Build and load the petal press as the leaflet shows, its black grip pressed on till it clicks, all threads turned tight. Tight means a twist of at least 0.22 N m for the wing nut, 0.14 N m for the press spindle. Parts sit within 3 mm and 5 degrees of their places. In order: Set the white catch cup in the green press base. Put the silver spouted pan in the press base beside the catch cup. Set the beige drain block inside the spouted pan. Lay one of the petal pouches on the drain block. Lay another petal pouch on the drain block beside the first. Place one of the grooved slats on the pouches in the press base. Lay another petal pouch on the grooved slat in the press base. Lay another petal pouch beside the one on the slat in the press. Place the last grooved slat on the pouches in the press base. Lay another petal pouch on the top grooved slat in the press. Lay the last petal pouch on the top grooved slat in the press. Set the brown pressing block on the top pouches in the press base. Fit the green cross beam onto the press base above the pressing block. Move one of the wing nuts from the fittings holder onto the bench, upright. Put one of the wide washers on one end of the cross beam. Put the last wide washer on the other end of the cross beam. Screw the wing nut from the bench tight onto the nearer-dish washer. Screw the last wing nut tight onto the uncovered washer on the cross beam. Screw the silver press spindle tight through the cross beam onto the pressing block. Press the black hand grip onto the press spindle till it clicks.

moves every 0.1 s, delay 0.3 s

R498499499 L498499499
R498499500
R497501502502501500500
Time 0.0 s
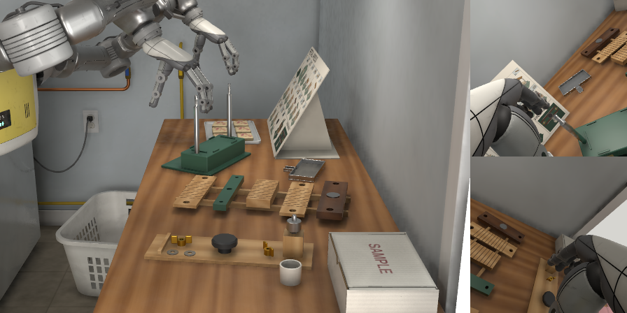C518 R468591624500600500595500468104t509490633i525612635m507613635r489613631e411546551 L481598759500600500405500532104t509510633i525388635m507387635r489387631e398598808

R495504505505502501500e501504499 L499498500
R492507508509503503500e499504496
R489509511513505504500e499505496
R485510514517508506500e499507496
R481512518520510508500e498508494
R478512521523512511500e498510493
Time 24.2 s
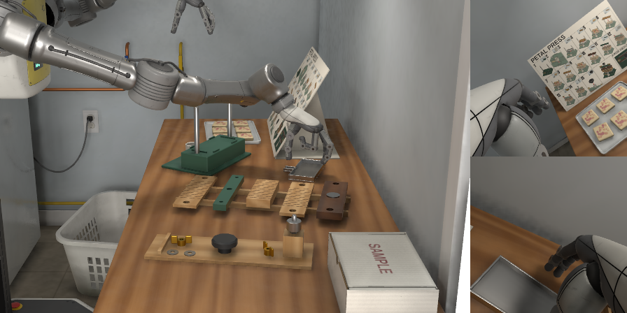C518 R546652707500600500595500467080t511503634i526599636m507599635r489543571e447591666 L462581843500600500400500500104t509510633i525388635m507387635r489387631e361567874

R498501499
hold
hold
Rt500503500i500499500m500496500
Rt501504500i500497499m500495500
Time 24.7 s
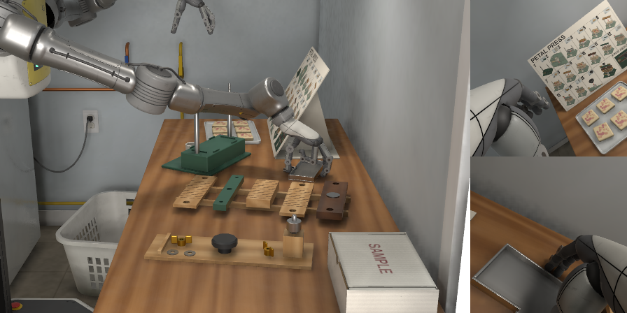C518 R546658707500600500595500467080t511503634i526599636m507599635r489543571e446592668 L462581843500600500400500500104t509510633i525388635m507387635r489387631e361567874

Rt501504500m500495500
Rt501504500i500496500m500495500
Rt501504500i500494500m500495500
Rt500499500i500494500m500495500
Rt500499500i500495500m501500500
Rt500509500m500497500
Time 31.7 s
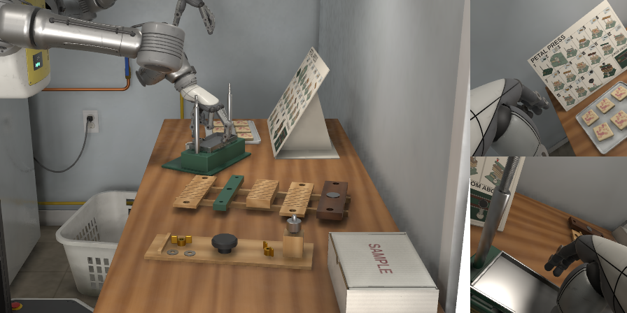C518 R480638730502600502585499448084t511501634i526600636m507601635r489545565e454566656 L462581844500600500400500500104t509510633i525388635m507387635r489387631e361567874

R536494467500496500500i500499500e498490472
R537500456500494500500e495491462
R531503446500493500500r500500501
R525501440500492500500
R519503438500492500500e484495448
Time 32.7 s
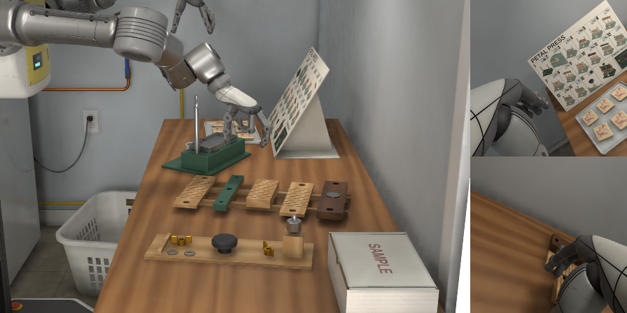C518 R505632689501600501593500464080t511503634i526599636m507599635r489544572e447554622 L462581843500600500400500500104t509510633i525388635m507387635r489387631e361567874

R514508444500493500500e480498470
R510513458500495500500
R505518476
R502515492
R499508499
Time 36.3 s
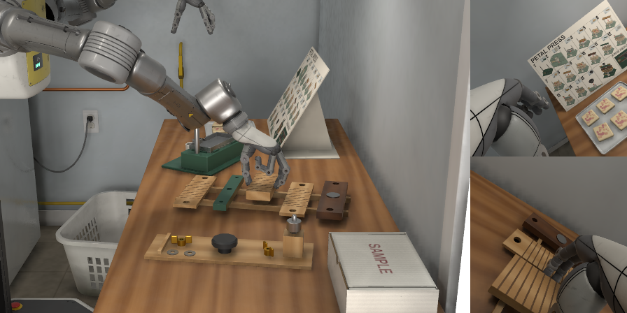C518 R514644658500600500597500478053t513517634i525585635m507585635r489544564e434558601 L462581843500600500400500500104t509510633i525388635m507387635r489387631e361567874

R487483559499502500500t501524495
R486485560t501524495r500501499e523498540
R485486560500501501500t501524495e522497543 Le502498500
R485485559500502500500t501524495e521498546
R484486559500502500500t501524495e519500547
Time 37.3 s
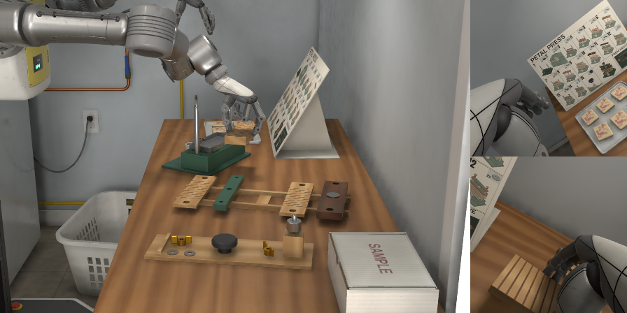C518 R500627715500600500596500470053t513517634i525585635m507585635r489546560e452553639 L462581844500600500400500500104t509510633i525388635m507387635r489387631e361567874

R466494524500513500500t501524495
R472509513500511500500t501524495
R480523508500508500500t501524495
R489530503t501524495
R496527500t501524495e499517508
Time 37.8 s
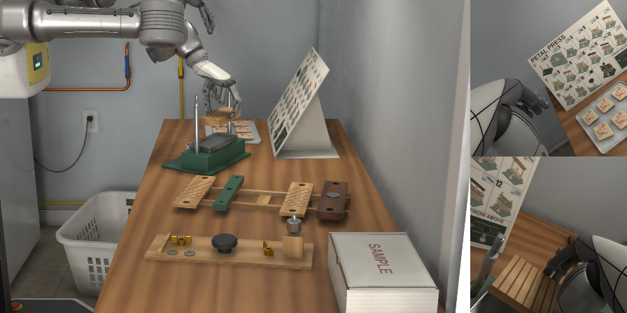C518 R485624732501600500588500453053t513517634i525585635m507585635r489546560e455554657 L462581844500600500400500500104t509510633i525388635m507387635r489387631e361567874

R498517499500500501500t501524495e499510504
R499505499t501524495e500502504
R499499499500500500500t501524495e500500502
Rt501524495
R499498499t500524495
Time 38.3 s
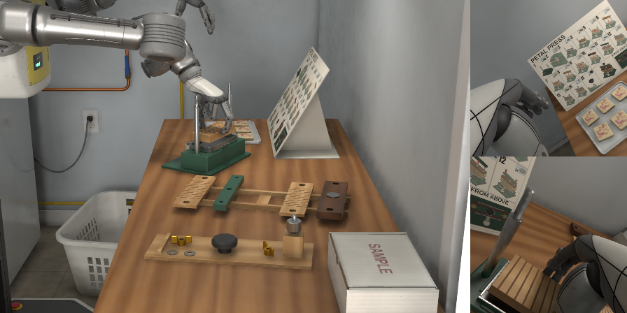C518 R482635734500600500586500450053t513517634i525585635m507585635r489546560e454561660 L462581843500600500400500500104t509510633i525388635m507387635r489387631e361567874

R498501499501501499500t500524495
R497503499501501498500t500524495
R498508499501501498500t500524495
R498513499t500524495
R499512499t500524495
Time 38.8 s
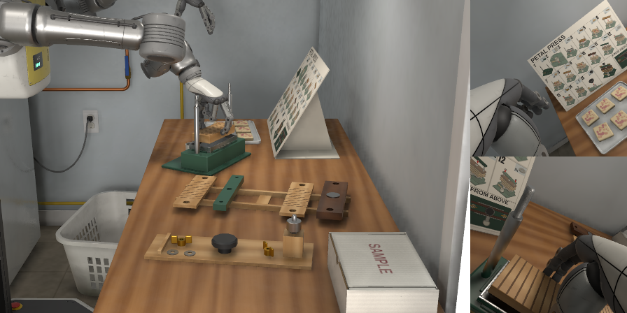C518 R482636733501600501586499449053t513517634i525585635m507585635r489546560e454562660 L462581843500600500400500500104t509510633i525388635m507387635r489387631e361567874

R499507499t500524495
R499502499t500524495
Rt500524496
Rt500524496
Rt500524496
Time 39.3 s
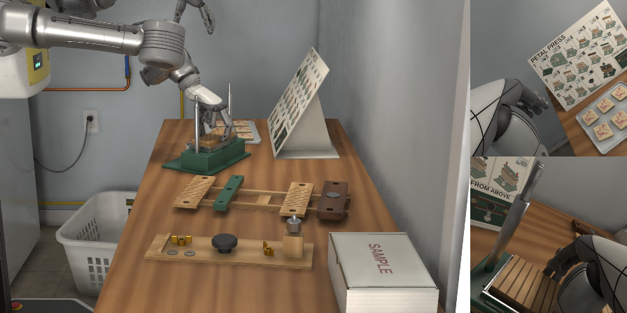C518 R482640734502600501586499448053t513517634i525585635m507585635r489546560e454565661 L462581843500600500400500500104t509510633i525388635m507387635r489387631e361567874

Rt500524496i499489499m500488498
Rt500525495 Lr500502500
Rt500525495 Lr499521500
Rt500524495 Li501500500r499555485
Rt500524495 Lr500562458
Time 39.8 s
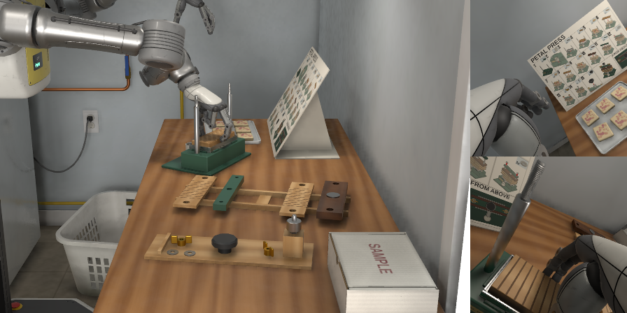C518 R482640733502600501586498448053t513516634i525585635m507585635r489546560e454565661 L462581843500600500400500500104t509510633i525388635m507387635r489387631e361567874

Rt500524495 Lr501541445
Rt500524495 Lr502514459
Rt500524495
Rt500524495 Lr501500494
Rt500518497i500491499m500491498 L500501498t501496501i500502501m500502500
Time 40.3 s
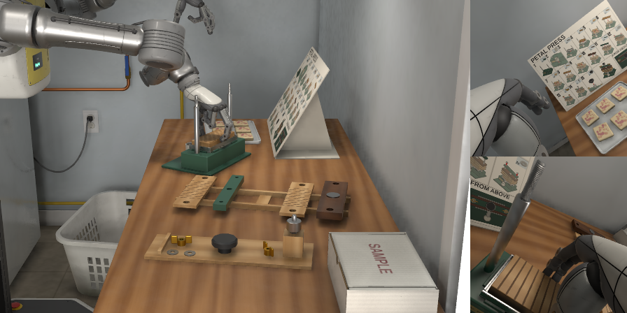C518 R482640733502600500586498448053t513517634i525585636m507585635r489546560e454565661 L462581843500600500400500500104t509510633i526388635m507387635r489457577e361567874

Rt500506500i500497500m500497500 L507511495t501493501i500506501m500505500
Rt500499500i500501500m500501500 L516523492500499500500t501491500i500509500m500508500
R500500499 L526537489500498500500t502490500i500508499m500510500
R500499499i500501500m500501500 L532546487500498499500t502490500i500505498m500511500
R500493499t500501500i500501500m500502500 L535551485500498499500t502490500i500505499m500511500e530534490
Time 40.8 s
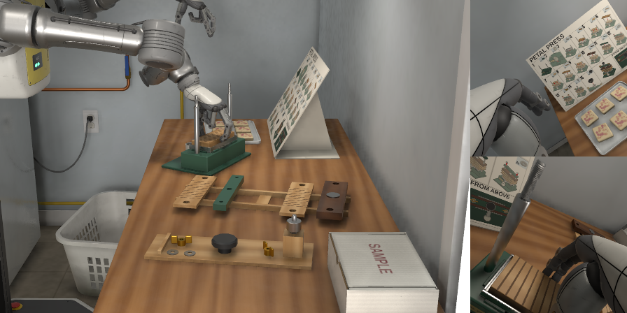C518 R482640733502600501586498448055t513515634i526586636m507586635r489546560e454565661 L464584842500600500400500500095t510504634i526394637m506391635r490457571e362567874

R500486499t500498500i500503500m500504500 L536551484500498499500t502490500i500507500m500510500e535542485
R500475498t499494500i500506500m500506500r500499503 L535551483500497499500t501496500i500510500m500505500
R500468495t499495500i500504500m500504500r500498506e502480496 L535551483t501496500i500506500m500505500
R504463488r500497507e502474489 L534552484500498499500i500505500m500504500
R509462478r500499506 L534552484501498498500t500493499
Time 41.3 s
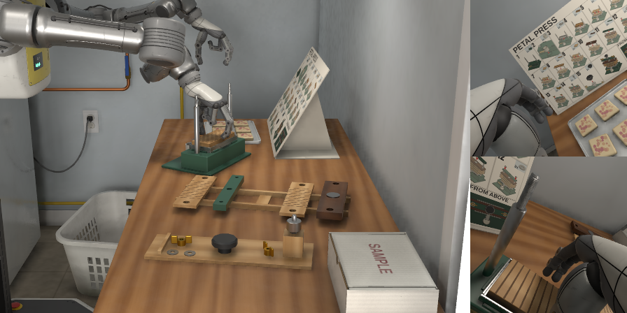C518 R483635733502600501586499448062t512512634i526590636m507590635r489546561e454562660 L483611836499600500400499496064t512488634i526407635m506408635r490457571e378582868

R514465465r500500505 L533552485501498498500t500501500i500501500
R517468453r500500503 L530549486501498499500t500501500i500501500
R516472446e492479452 L519541490
R516474444r500500501e488478451 L509531494500499499500
R516475444t500501500 L501517498
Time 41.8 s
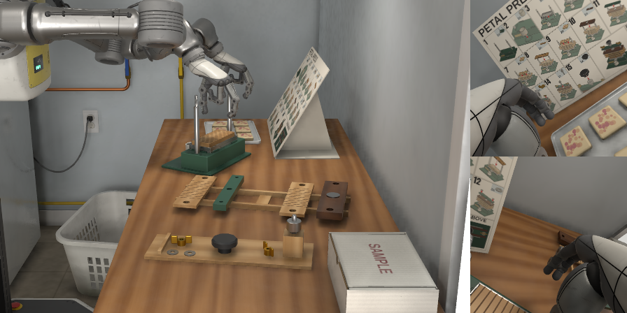C518 R488618720502600501586499449067t512509634i526592636m507592635r489544570e453550646 L500638829499600500400499492058t513486634i526412635m506412635r490457571e392601856

R515477444499500501500 L498508499
R517475444
R516477443e479485459
R516478443e477484461
R516476443
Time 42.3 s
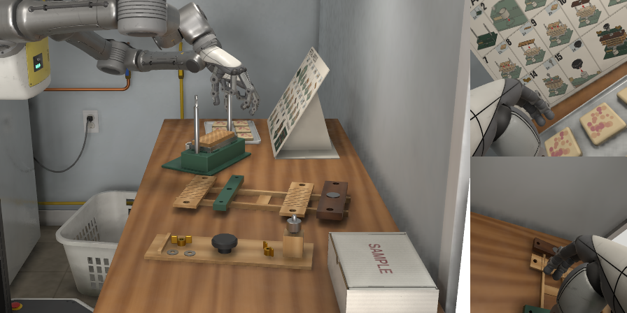C518 R497605692501600501586499449067t512510634i526592636m507592635r489544571e445540620 L502647827500600500400500491057t513486634i525412635m506412635r490457571e393605852

R516477443
R516477444
R516478444499500501500
R515479447e480490480
R513481456e484490486
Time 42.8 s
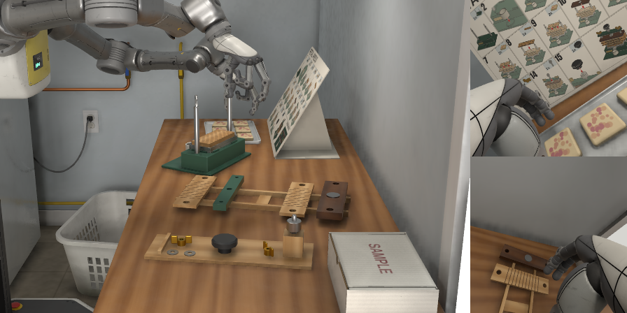C518 R505595666501600501586499449066t512510634i526592636m507592635r489544571e435535604 L502647827500600500400500491057t513486634i525412635m506412635r490457571e393605852

R508486469
R503493484
R500497495
hold
hold
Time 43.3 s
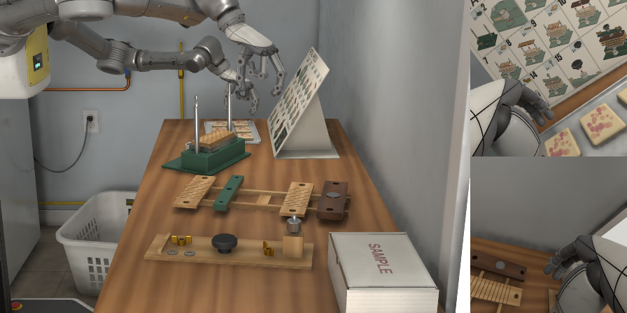C518 R511586644500600500586500449066t512510634i526592636m507592635r489544571e424530594 L502647827500600500400500491057t513486634i525412635m506412635r490457571e393605852

hold
hold
R499500500
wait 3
L499505500500501499500
L500511501t500492500i500504500m500504499
L500519500500501500500t500499500i500501500m500501500
R499499500 L500522500t500495500i500502500m500502500
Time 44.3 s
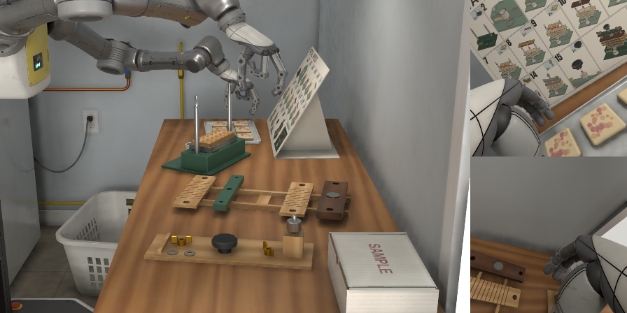C518 R511586644500600500586500449066t512510634i526592636m507592635r489544571e424530594 L503647827500600500400500492057t513486634i525412635m506412635r490457571e393606852

L499519499t500501500
L498512500t500501500
L498505500
hold
hold
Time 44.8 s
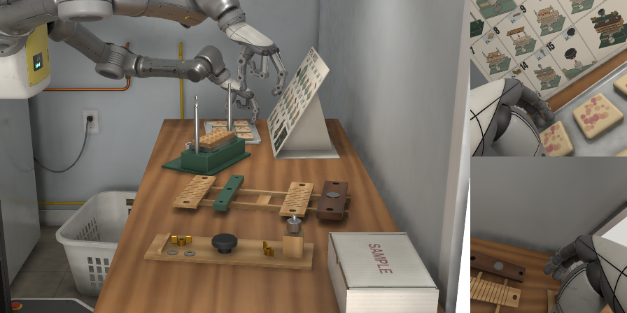C518 R512586644500600500586500449066t512510634i526592636m507592635r489544571e424530594 L503656827500600500400500493051t513482634i525415635m506415635r490457571e392609850

Lm501499500
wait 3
L499500500m500499501
hold
hold
Lt500497500i500503500m500503500
Lt501495500i500505500m500505500
hold
L499500500t500501500i500500501m499500500
Lt500495500i500501500m500501500
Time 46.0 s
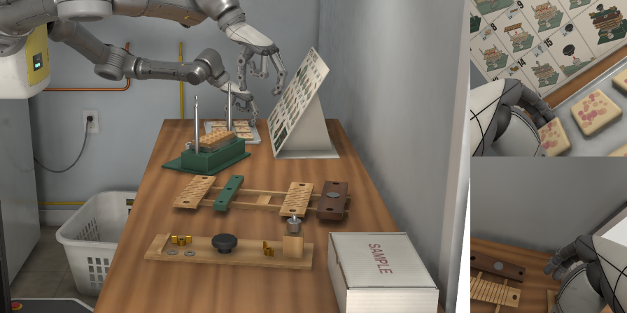C518 R511586644500600500586500449066t512510634i526592636m507592635r489544571e424530594 L503657828500600500400500493049t513482634i525417635m507416635r490457571e392610850

Lt501491499i500503499m500503499r500500497
Lt501487499i499505499m500505499
Lt501489498r500500497
L499497500t501488498i499506499m500506499r500500497
L499491500t501488498i500507499m500507499r500500497
L498482498t500489498r500500497
L496473493500501500500t500489498r500500497
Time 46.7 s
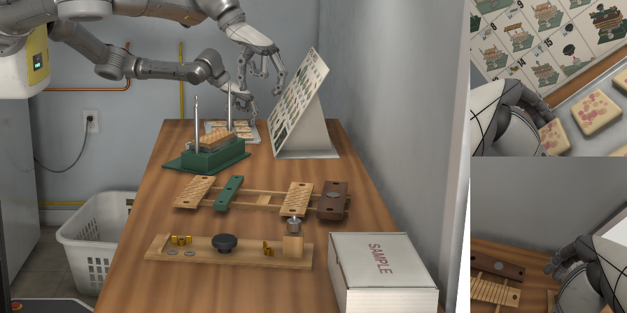C518 R511586644500600500586500449066t512510634i526592636m507592635r489544571e424530594 L503657828500600500400500493046t514480634i525418635m507418635r490457568e392610850

L491468483500504500500t500488498r500499497
L484466468500507500500t501488498i499506499
L478469455500509500500t501488498r499499498
L474474447500510500500t501488498r499499498
L472478444500510500500t500488498
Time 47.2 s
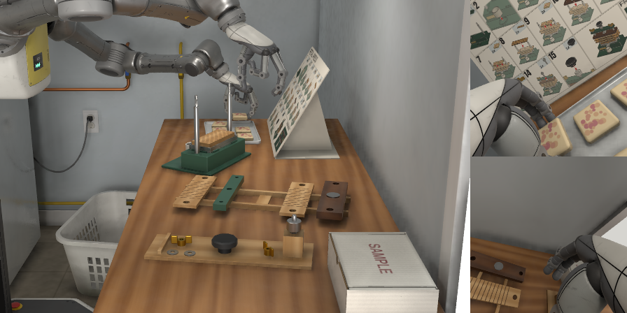C518 R511586644500600500586500449066t512510634i526592636m507592635r489544571e424530594 L500646823500600500400500496045t513481634i526419635m507419635r490456563e392606853

L472480444500511501500t500488498r500498499
L472481443500511501500t500488498
L472481443499511501500t500488498e516500491
L471480443499511501500t500488498
L471480443499511501500t500488498
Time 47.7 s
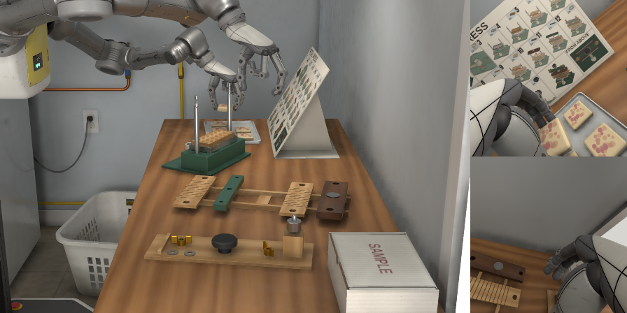C518 R511586644500600500586500449066t512510634i526592636m507592635r489544571e424530594 L487634797501600501401500514045t513481634i526419635m507419635r489454560e394606851

L473480443500511501500t500488498
L476479443500512500500t500488498
L483477444500512500500t500488498
L494475447499511501500t500488498
L508473454499509501500t500488498
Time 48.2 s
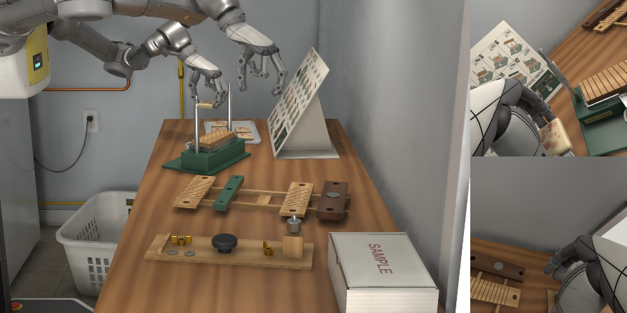C518 R511586644500600500586500449066t512510634i526592636m507592635r489544571e424530594 L475626771500600501405500530045t513481634i526419635m507419635r489453560e402607846

L523473463499508501500t500488498
L530484472500506500500t500488498
L530501479499505500500t500488498
L522523485499504499500t500488498
L513543492t500488498
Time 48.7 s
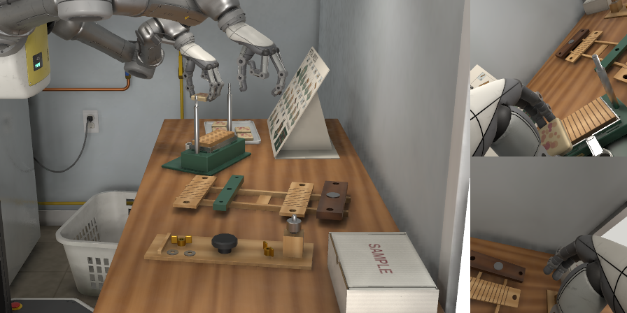C518 R512586644500600500586500449066t512510634i526592636m507592635r489544571e424530594 L477612745500600501412499547045t513481634i526419635m507419635r489453560e425602828

L505550498t500488498
L501544501t500488498
L499528501t500488498
L499513501500500500500t500488498
Lt500488498
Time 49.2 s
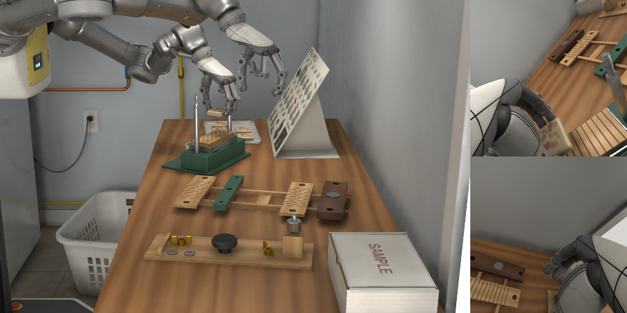C518 R511586644500600500586500449066t512510634i526592636m507592635r489544571e424530594 L486628739500600500414500551045t513481634i526419635m507419635r489453560e422610824

Lt500488498
Lt500488498
Lt500488498
Lt500488498
L499499501t500488498
Lt500488498
L499499501t500488498
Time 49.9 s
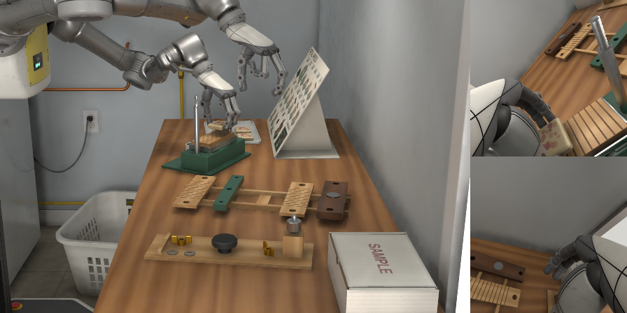C518 R511586644500600500586500449066t512510634i526592636m507592635r489544571e424530594 L486633739500600500414500551045t513481634i526419635m507419635r489453560e420612824

Lt500488498
Lt500488498
Lt500488498
L499500501t500488498
L499503501500499500500t500488498
L499507501t500488498
L499509500t500488498
L499508500t500488498
L499506501t500488498
L499503501t500488498
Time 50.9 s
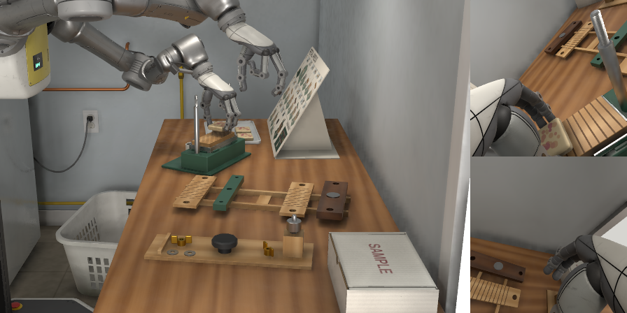C518 R511586644500600500586500449066t512510634i526592636m507592635r489544571e424530594 L486635740500600500414500551045t513481634i526419635m507419635r489453560e419613824

Lt500488498
Lt500488498
Lt500488498
Lt500491499i500504500m500504499
Lt500497500i500501500m500502500
L499499500t500501500i500499500m500499500
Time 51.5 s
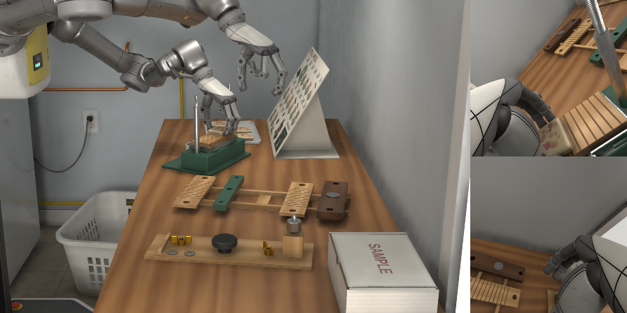C518 R511586644500600500586500449066t512510634i526592636m507592635r489544571e424530594 L486638740500600500414500551048t513482634i526418635m507418636r489453560e418614824

hold
L499498500i500499500m500499500
L499492501t500501500i500499500m500499500
L499485501t500503500i500497500m500497500
L499476501t499504500i500496500m500495500r500501503
L499467501r500501505
L500453503500499500500t500501500i500498500r500501506
L502445506500498500500r500501506
L506450513500496500500i500499500r500501505
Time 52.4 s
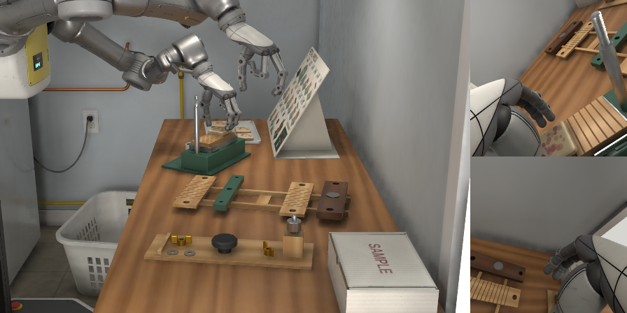C518 R511586644500600500586500449066t512510634i526592636m507592635r489544571e424530594 L486633740500600500414500550054t513485634i526415635m507414636r489454561e420612824

L510465521500494500500r500502504
L514485534500490500500
L517502545500486500500
L519514553500482500500
L519520555500481500500
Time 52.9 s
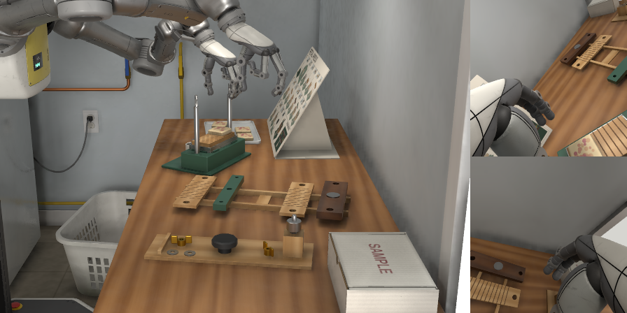C518 R511586644500600500586500449066t512510634i526592636m507592635r489544571e424530594 L489609746500600500410500544057t513486634i526413635m507412636r489456570e427599827

L518524554500481499500
L518527552501482499500
L516534548501483500500
L515540544501484500500e483512507
L511547534500487499500
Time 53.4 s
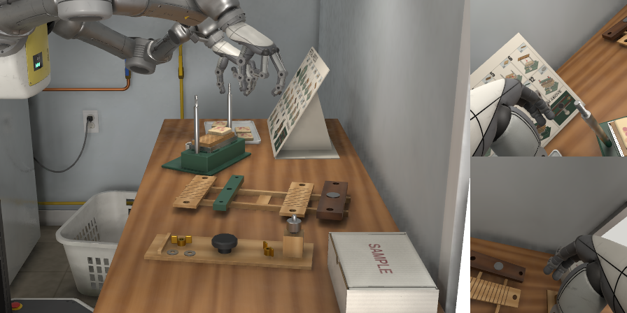C518 R511586644500600500586500449066t512510634i526592636m507592635r489544571e424530594 L498617770500600499402500518057t513486634i526412635m507412636r489457571e419602835

L507549524500491499500
L503544512
L500533504
L499518499501500499500
L499506499
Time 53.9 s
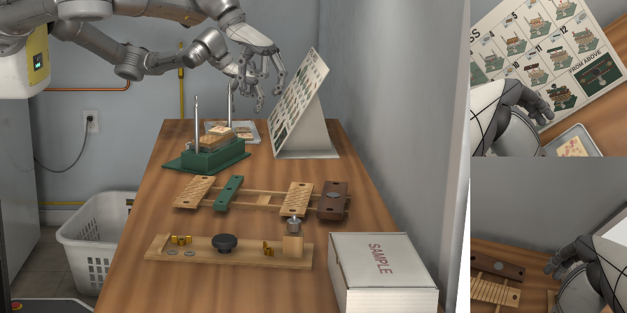C518 R511586644500600500586500449066t512510634i526592636m507592635r489544571e424530594 L506640791499600499400499493057t513486634i526412635m507412636r489457571e408611838

hold
hold
L498505500t500499500m499501500
L497511500t500495500i500502500m499503499
L497519500t500499500i500501500m500501500
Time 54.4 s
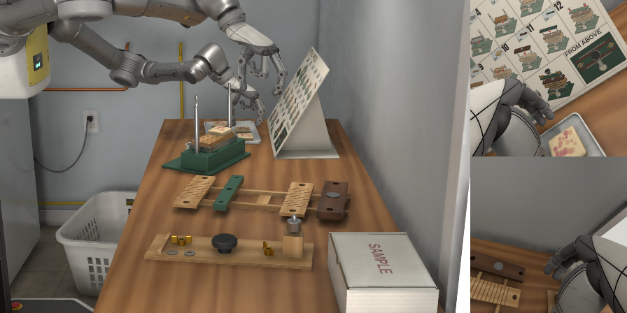C518 R511586644500600500586500449066t512510634i526592636m507592635r489544571e424530594 L506647791500600500400500492057t513486634i526412635m507412636r489457571e407613837

L498522500
L499519500
L499512499
L499505499
L499501500
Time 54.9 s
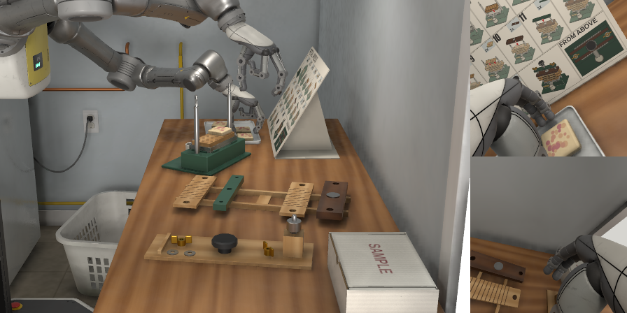C518 R511586644500600500586500449066t512510634i526592636m507592635r489544571e424530594 L505655791500600500400500492055t513484634i526414635m507413636r489457571e404617836

hold
hold
Lt500497500i500503500m500504500
Lt501495500i500505500m500505500
Li500505500m500505500
Lt501496500i500505500m500505500
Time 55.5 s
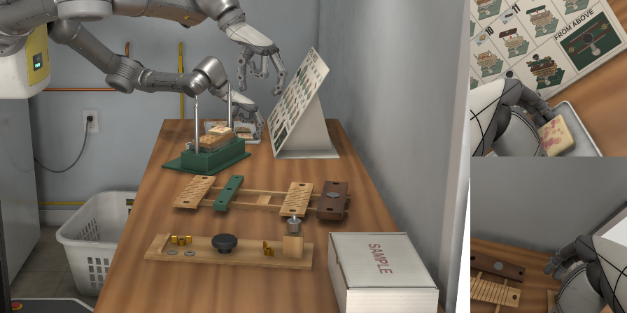C518 R511586644500600500586500449066t512510634i526592636m507592635r489544571e424530594 L505657791500600500400501492054t513484634i526414635m507414635r489457571e404617835

Lt500501500i500501500m500505500
Lt500497500i500501500m500501500
Lt501492499i499503499m500502499r500499498
Lt501486498i499505499m500504499r500500497
L499497500t501487498r500500497
L499491500t501488499i500506500m499506499r500500497
L495483498t501488498r500500497
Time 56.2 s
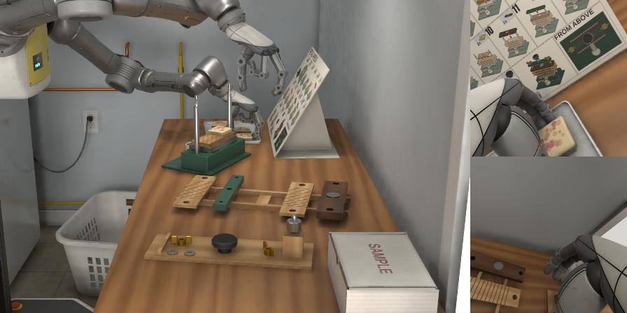C518 R511586644500600500586500449066t512510634i526592636m507592635r489544571e424530594 L505657791500600500400500492046t513482634i525419635m507419635r489456569e404617835

L488477493500501500500t500489498r500500497e503492506
L477473484t500488499i499506499r500499497
L465471475500502500500t500488499r500499497
L456472469500502500500t500488499r500499497
L452474466500502501500t500488498
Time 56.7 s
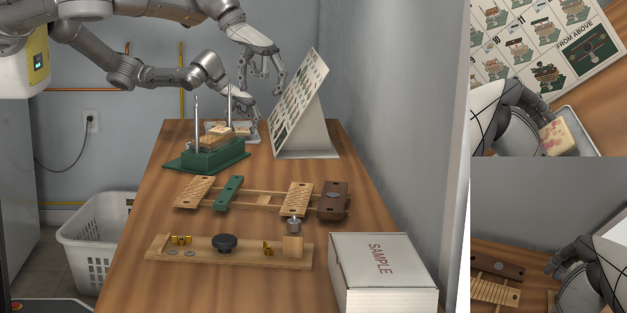C518 R511586644500600500586500449066t512510634i526592636m507592635r489544571e424530594 L501649788500600500400501493046t513481634i526419636m506419635r489456564e404615838

L452475464500503501500t500488498r500499498
L453476463500504501500t500488498r500498499
L458476459500506501500t500488498e512503486
L465477453500510501500t500488498e521501480
L476478449500514501500t500488498e528499475
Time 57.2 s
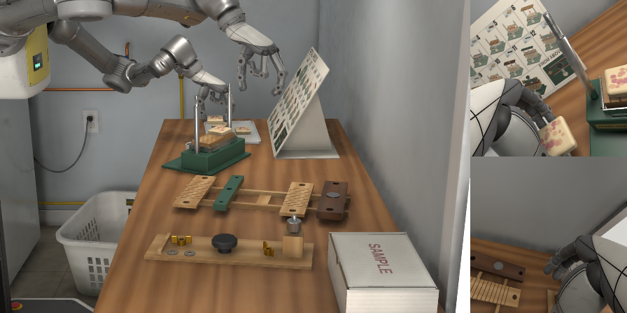C518 R511586644500600500586500449066t512510634i526592636m507592635r489544571e424530594 L478636771501600500400501498045t513481634i525419636m506419635r489454561e401618836

L490481446500517501500t500488498i500506499e534496471
L505485444500521501500t500488498
L518490444500524501500t500488498
L523497449499524501500t499488498
L521506457499520500500t499488498
